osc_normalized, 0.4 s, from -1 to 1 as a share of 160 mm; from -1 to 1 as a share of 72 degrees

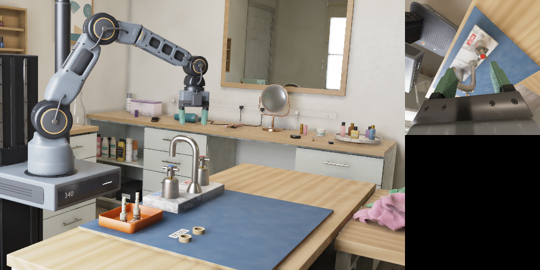R 342 378 259, 1 0 -100, 71 70 1, 67. Base. Camera 1169 -1076 470, -47 87 -15, 87 48 5

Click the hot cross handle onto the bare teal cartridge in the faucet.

[-0.080, 0.001, 0.152, 0.000, 0.000, 0.000, -0.99, 0.000, 0.000, 0.000]
